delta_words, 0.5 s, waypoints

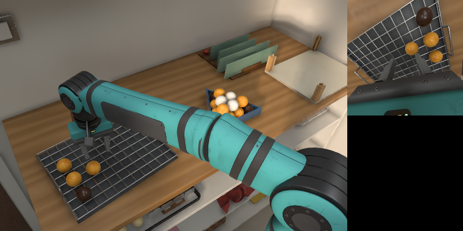R -214 680 560, 1 100 0, -90 1 -44, 53. Camera 781, 1 69 73, 100 -2 0

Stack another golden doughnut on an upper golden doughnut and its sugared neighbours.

R left 19 down 17 near 14 tipaway 0
